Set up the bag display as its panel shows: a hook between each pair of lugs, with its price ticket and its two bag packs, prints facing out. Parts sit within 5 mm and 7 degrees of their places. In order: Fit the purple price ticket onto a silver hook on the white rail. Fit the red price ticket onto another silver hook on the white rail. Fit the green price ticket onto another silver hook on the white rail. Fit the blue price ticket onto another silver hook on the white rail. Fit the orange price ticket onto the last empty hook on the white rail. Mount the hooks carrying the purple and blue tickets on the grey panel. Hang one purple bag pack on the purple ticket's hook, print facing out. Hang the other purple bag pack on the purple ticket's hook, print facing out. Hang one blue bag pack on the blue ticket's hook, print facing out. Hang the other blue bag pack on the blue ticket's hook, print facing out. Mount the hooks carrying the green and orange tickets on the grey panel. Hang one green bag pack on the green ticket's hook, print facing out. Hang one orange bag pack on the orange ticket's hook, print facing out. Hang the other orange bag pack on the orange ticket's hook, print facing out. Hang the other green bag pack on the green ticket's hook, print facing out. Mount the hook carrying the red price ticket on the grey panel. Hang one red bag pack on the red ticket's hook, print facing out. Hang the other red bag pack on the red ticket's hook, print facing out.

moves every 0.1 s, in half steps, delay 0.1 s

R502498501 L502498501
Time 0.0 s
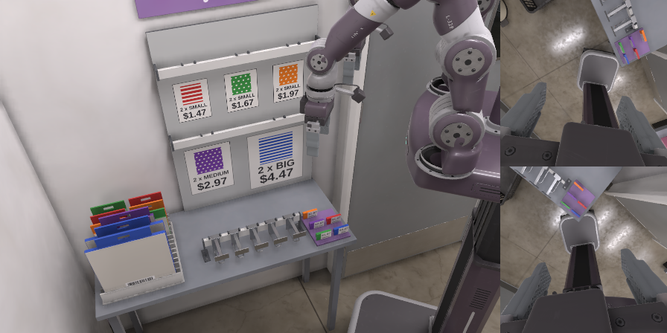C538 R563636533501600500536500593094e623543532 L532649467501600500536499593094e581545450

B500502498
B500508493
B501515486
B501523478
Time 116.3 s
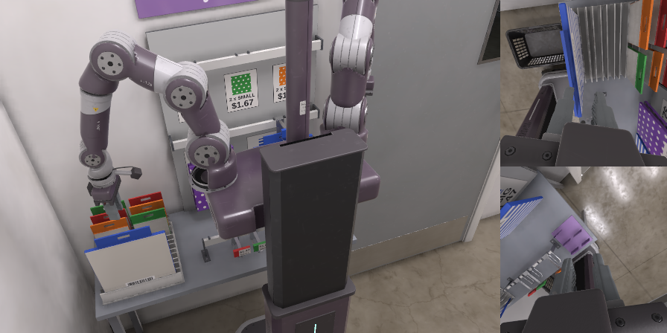C538 R574681554500600499598500481025e561567516 L385702459495600507488492599026e417582457

L445534459499464510500
L466520473500476506500
L485508487
hold
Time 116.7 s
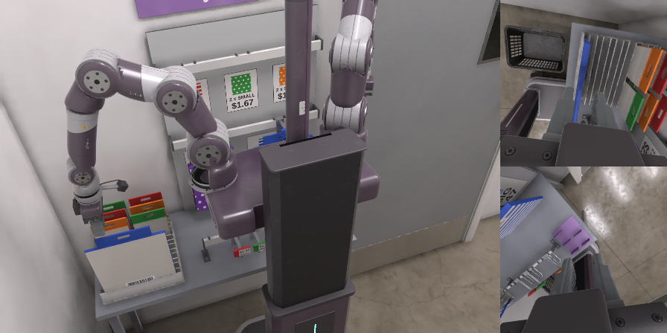C538 R574681554500600499598500481025e561567516 L376708453490599506470491595026e411587453

hold
hold
hold
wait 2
L504500501
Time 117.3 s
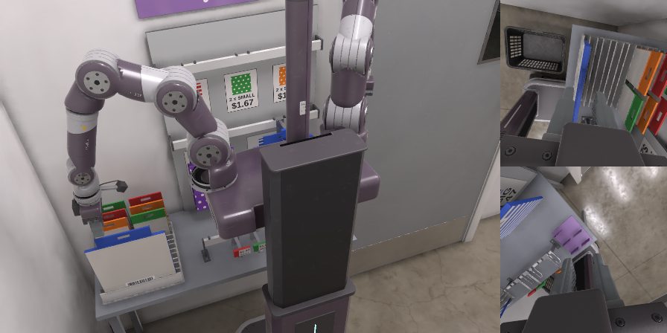C538 R574681554500600499598500481025e561567516 L376708453490599506470491595026e411587453

hold
L502498501
hold
hold
L502510499
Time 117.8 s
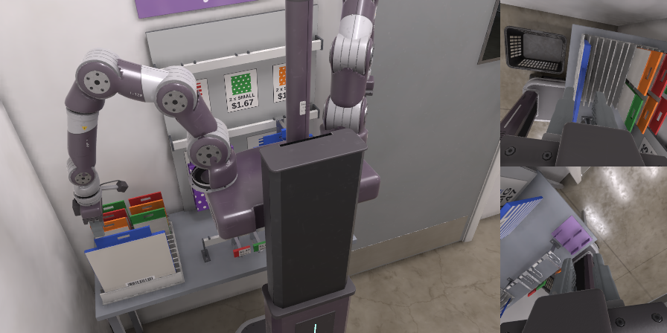C538 R574681554500600499598500481025e561567516 L377708453490599506470491595026e411587454

L502524499
L502538499499498502500
L500542500
L501538502
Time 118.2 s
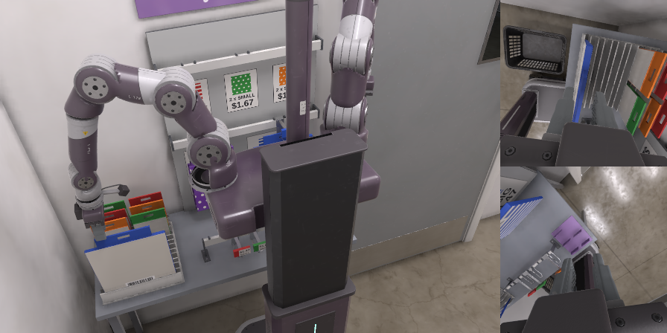C538 R574681554500600499598500481025e561567516 L377714453489599506469491595026e408593453

L501528502502500501474
L501514502
hold
hold
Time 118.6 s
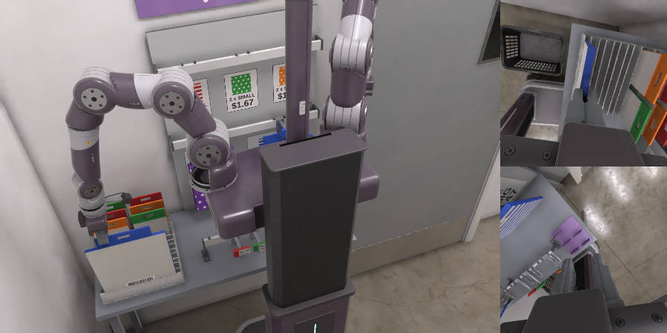C538 R574681554500600499598500481025e561567516 L377719453489599506469491595004e408596453

L502498501
L502488499
L501472498
L501452496
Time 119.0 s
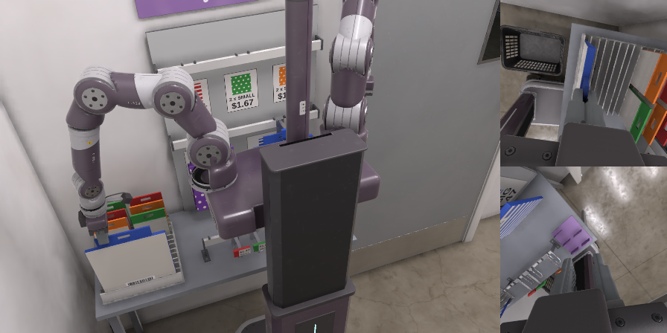C538 R574681554500600499598500481025e561567516 L377718453489599506469491595005e408596453

L506438495
Re500502500 L505442497500504500500e518452501
L507452504498508499500
L513462520498522499500
